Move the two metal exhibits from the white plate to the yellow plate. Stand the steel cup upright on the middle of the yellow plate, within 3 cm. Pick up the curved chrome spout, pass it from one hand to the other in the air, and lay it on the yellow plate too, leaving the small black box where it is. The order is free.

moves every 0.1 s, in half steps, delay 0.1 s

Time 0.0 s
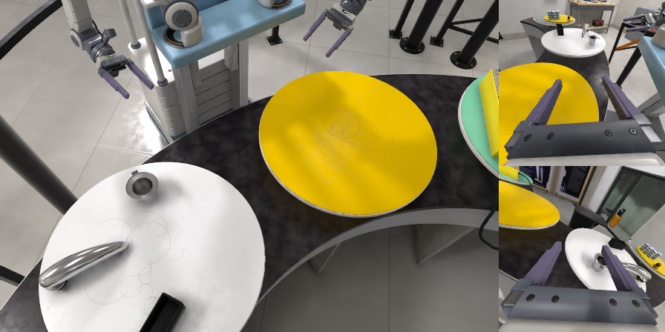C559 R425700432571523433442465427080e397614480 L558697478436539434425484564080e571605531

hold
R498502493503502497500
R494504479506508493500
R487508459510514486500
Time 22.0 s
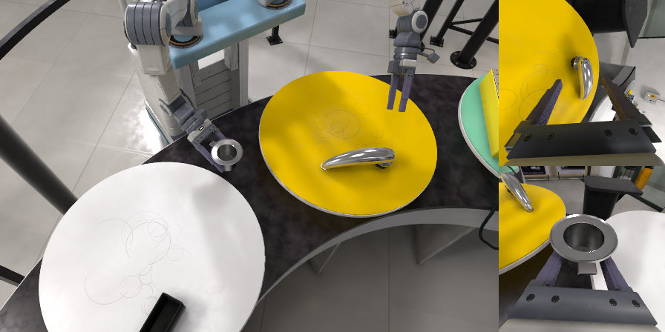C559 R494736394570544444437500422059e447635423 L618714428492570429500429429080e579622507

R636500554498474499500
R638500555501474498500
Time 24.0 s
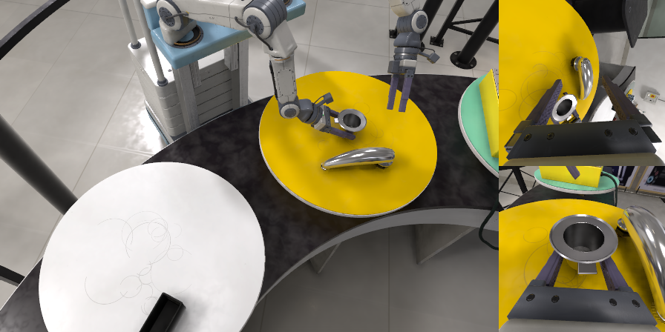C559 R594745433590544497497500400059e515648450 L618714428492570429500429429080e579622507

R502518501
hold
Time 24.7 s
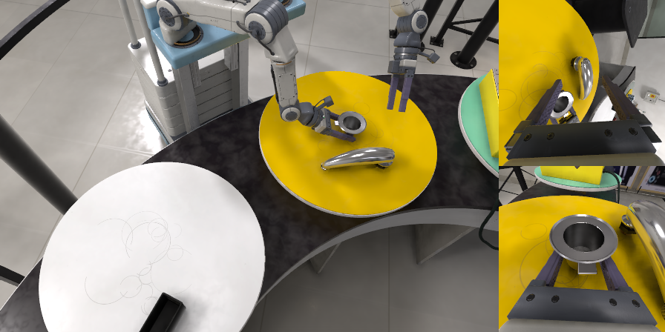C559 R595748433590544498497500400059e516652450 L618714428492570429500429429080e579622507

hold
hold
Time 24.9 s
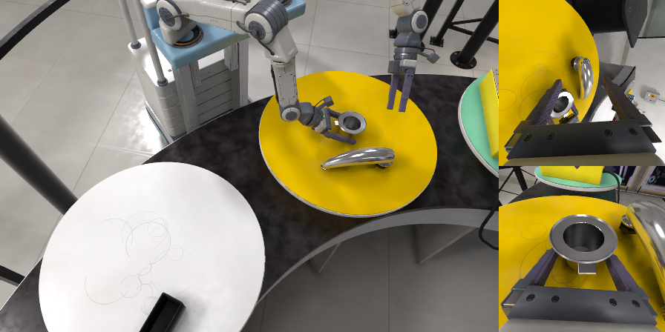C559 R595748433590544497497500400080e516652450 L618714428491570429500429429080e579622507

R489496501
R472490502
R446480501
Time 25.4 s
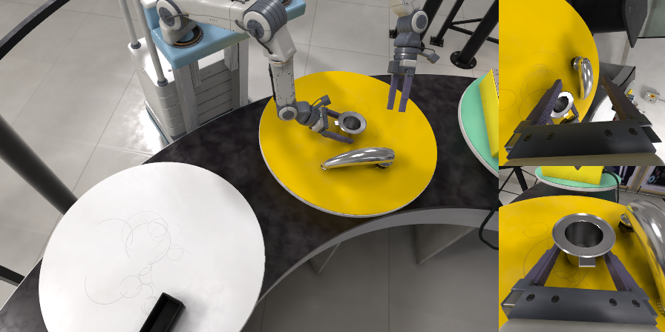C559 R591747433590544497497500400080e514650449 L618714428491570429500429429080e579622507

R395436503
R401428502
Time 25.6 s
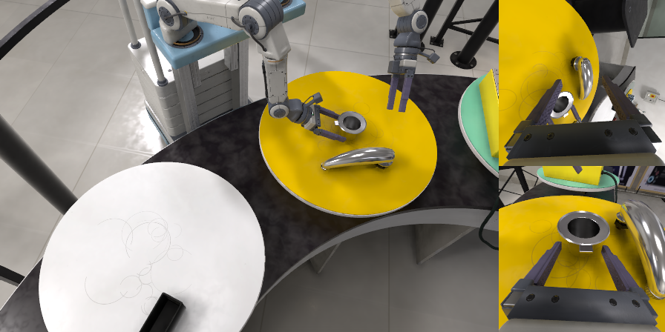C559 R584744433590544497497500400080e511645447 L618714428491570429500429429080e579622507

R414430502
R433440501
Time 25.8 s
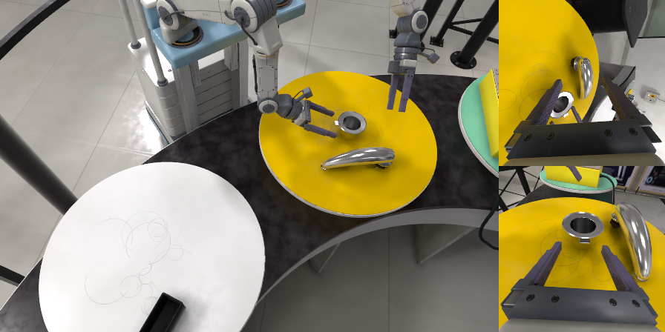C559 R575738433590544497497500400080e506638446 L618714428491570429500429429080e579622507

R452456501
R470470502
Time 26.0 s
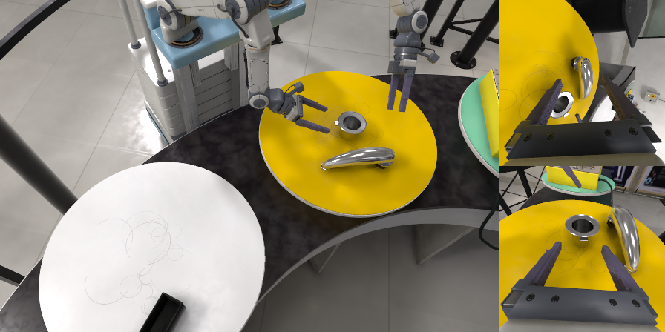C559 R569733433590544497497500400080e501633445 L618714428491570429500429429080e579622507

R483482501
R491490502
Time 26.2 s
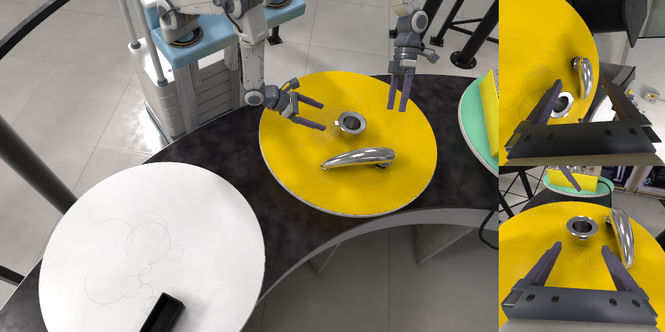C559 R565729434590544497497500400080e498629445 L618714428491570429500429429080e579622507

hold
hold
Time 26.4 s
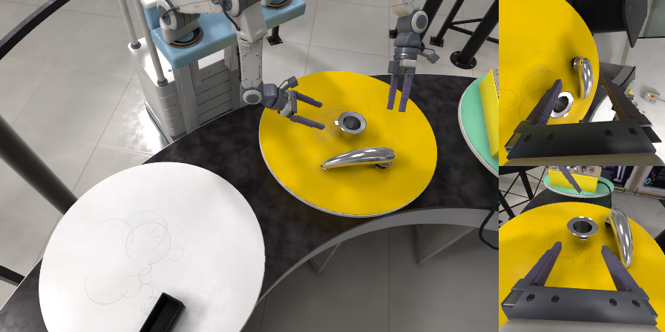C559 R565729434590544497497500400080e498628446 L618714428491570429500429429080e579622507

R498500499
hold
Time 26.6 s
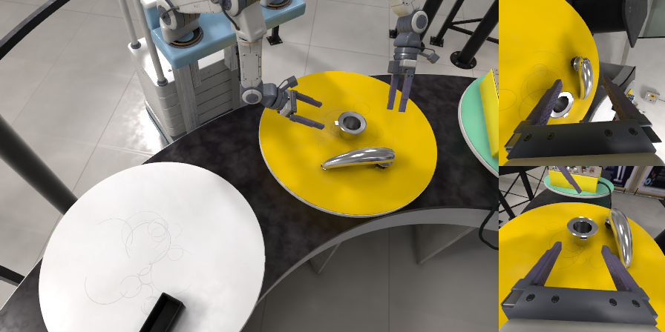C559 R565728434590544497497500400080e498628446 L618714428491570429500429429080e579622507

hold
hold
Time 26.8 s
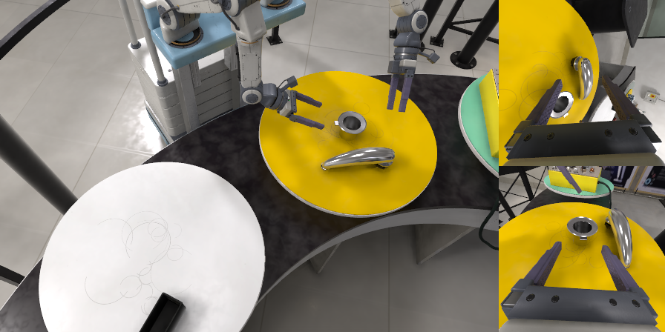C559 R564728434590544497497500400080e498628445 L618714428491570429500429429080e579622507

hold
hold
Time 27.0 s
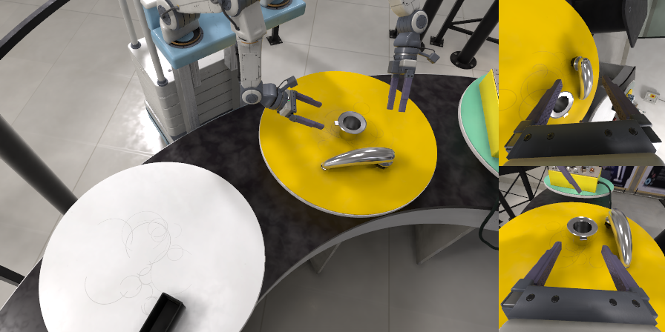C559 R564728434590544497497500400080e498628445 L618714428491570429500429429080e579622507

hold
hold
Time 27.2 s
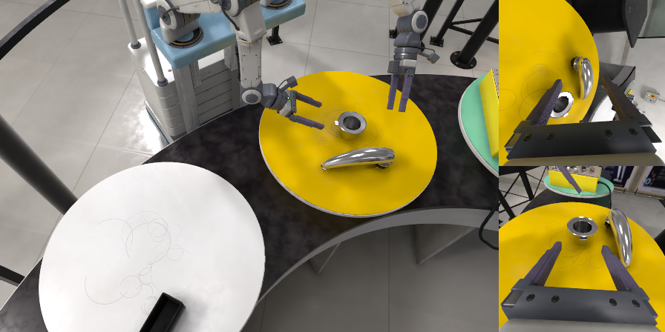C559 R564728434590544497497500400080e498628445 L618714428492570429500429429080e579622507

done
